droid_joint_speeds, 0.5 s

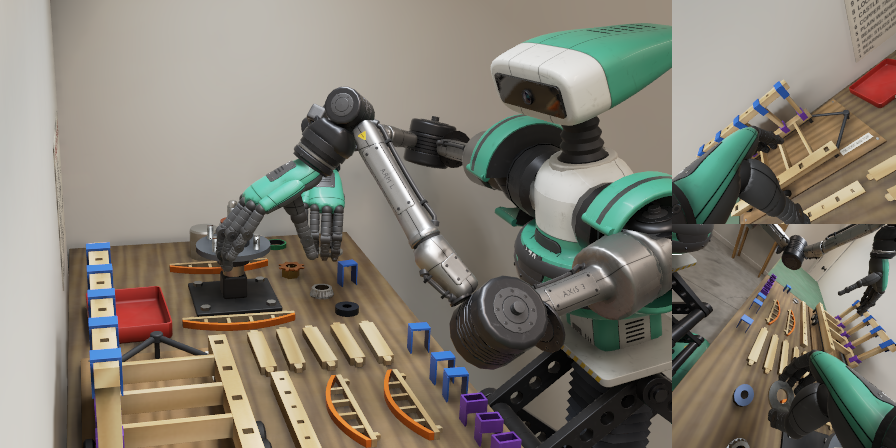R joints 65 81 -41 121 116 -74 -40, 410 -224 976, 2 2 -100, 22 98 2, 39, tips 16 21 124, 21 75 125, 4 75 125, -12 69 122, -28 71 109. L joints 87 22 -39 95 42 -111 41, 583 110 1095, 0 0 -100, -100 0 0, 96, tips 15 12 123, 21 -106 124, 4 -106 125, -13 -107 122, -28 -104 102. Torso joints 193. Base. Camera 819 1328 1541, -25 -92 -31, -97 25 2

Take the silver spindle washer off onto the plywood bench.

[-0.11, 0.03, -0.04, 0.11, 0.05, 0.02, -0.24, 0.74, -0.002, -0.007, 0.002, 0.001, 0.003, 0.002, -0.001, 0.002, 0.001, 0.000, 0.000, 0.000, 0.000, 0.000, 0.000, 0.00, 0.00, 0.00, 0.00, 0.00, 0.00, 0.00, 0.00, 0.000, 0.000, 0.000, 0.000, 0.000, 0.000, 0.000, 0.000, 0.000, 0.000, 0.000, 0.000, 0.000, 0.000, 0.000, 0.000, 0.000, 0.000, 0.000]
